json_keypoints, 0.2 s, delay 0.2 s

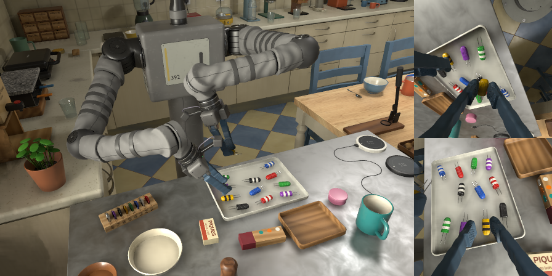R 535 -16 68, 3 59 -81, 100 -6 0, 27. L 440 38 127, 20 28 -94, -82 58 0, 17. Camera 1199 -258 710, -80 24 -55, 31 95 -4
{"right": {"points": [530.5, -86.7, 165.1, 511.5, -14.9, 68.1, 558.0, -17.8, 67.9]}, "left": {"points": [415.8, 4.2, 239.3, 424.5, 48.8, 126.7, 454.5, 27.6, 126.6]}}

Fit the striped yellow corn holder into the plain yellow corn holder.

{"right": {"points": [525.7, -84.4, 150.3, 514.3, -7.8, 55.6, 560.4, -14.9, 55.9]}, "left": {"points": [412.3, 0.3, 244.3, 432.4, 37.1, 131.4, 447.3, 23.8, 131.5]}}
